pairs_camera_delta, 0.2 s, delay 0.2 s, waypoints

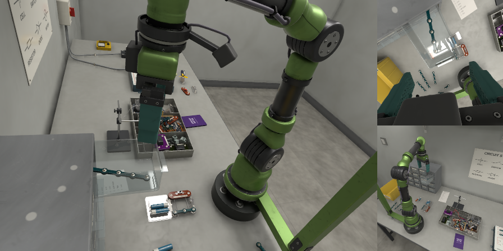R -60 -17 397, -20 77 61, 2 -61 79, 94. Camera 622, 19 -77 -61

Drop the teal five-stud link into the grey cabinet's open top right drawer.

done
